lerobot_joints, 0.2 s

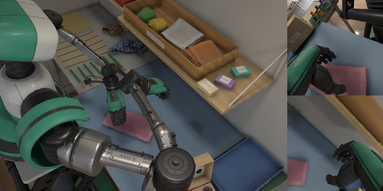R joints 90 57 -91 138 46 -78 77, 403 -99 290, 8 1 -100, 99 15 8, 48, tips 15 15 124, 21 78 125, 4 78 126, -12 79 121, -27 81 109. L joints 71 48 -103 111 94 -46 -59, 308 59 80, 6 4 -100, 37 93 6, 75, tips 15 -2 124, 21 -92 125, 4 -92 125, -13 -92 122, -27 -93 108. Torso joints 349. Base. Camera -26 -653 1092, 38 55 -75, 83 -56 1
{"right_j1.pos": 89.7, "right_j2.pos": 57.1, "right_j3.pos": -91.0, "right_j4.pos": 137.8, "right_j5.pos": 46.4, "right_j6.pos": -77.6, "right_j7.pos": 77.0, "right_grip.pos": 50, "right_thumb_x.pos": 15.1, "right_thumb_y.pos": 15.5, "right_thumb_z.pos": 124.1, "right_index_x.pos": 21.4, "right_index_y.pos": 78.5, "right_index_z.pos": 125.4, "right_middle_x.pos": 3.6, "right_middle_y.pos": 78.4, "right_middle_z.pos": 125.6, "right_ring_x.pos": -12.3, "right_ring_y.pos": 78.9, "right_ring_z.pos": 121.3, "right_little_x.pos": -27.2, "right_little_y.pos": 80.6, "right_little_z.pos": 109.2, "left_j1.pos": 70.6, "left_j2.pos": 47.8, "left_j3.pos": -102.7, "left_j4.pos": 111.4, "left_j5.pos": 93.9, "left_j6.pos": -45.9, "left_j7.pos": -59.0, "left_grip.pos": 78, "left_thumb_x.pos": 14.8, "left_thumb_y.pos": -1.7, "left_thumb_z.pos": 124.2, "left_index_x.pos": 20.9, "left_index_y.pos": -92.0, "left_index_z.pos": 125.3, "left_middle_x.pos": 4.1, "left_middle_y.pos": -91.8, "left_middle_z.pos": 125.3, "left_ring_x.pos": -12.7, "left_ring_y.pos": -92.3, "left_ring_z.pos": 121.8, "left_little_x.pos": -27.2, "left_little_y.pos": -93.2, "left_little_z.pos": 107.7, "t1.pos": 348.6, "forward.pos": 0.0, "left.pos": 0.0, "turn_left.pos": 0.0}

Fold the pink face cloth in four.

{"right_j1.pos": 92.5, "right_j2.pos": 56.5, "right_j3.pos": -87.9, "right_j4.pos": 138.1, "right_j5.pos": 50.3, "right_j6.pos": -81.3, "right_j7.pos": 77.6, "right_grip.pos": 52, "right_thumb_x.pos": 15.1, "right_thumb_y.pos": 13.5, "right_thumb_z.pos": 124.1, "right_index_x.pos": 21.3, "right_index_y.pos": 78.7, "right_index_z.pos": 125.4, "right_middle_x.pos": 3.6, "right_middle_y.pos": 79.1, "right_middle_z.pos": 125.6, "right_ring_x.pos": -12.3, "right_ring_y.pos": 79.9, "right_ring_z.pos": 121.3, "right_little_x.pos": -27.2, "right_little_y.pos": 82.6, "right_little_z.pos": 109.2, "left_j1.pos": 71.0, "left_j2.pos": 48.0, "left_j3.pos": -103.5, "left_j4.pos": 111.5, "left_j5.pos": 91.6, "left_j6.pos": -41.7, "left_j7.pos": -51.1, "left_grip.pos": 83, "left_thumb_x.pos": 14.8, "left_thumb_y.pos": 0.3, "left_thumb_z.pos": 124.2, "left_index_x.pos": 20.9, "left_index_y.pos": -94.8, "left_index_z.pos": 125.3, "left_middle_x.pos": 4.1, "left_middle_y.pos": -94.7, "left_middle_z.pos": 125.3, "left_ring_x.pos": -12.6, "left_ring_y.pos": -95.1, "left_ring_z.pos": 121.8, "left_little_x.pos": -27.2, "left_little_y.pos": -95.3, "left_little_z.pos": 106.7, "t1.pos": 347.5, "forward.pos": -0.1, "left.pos": 0.0, "turn_left.pos": 0.0}
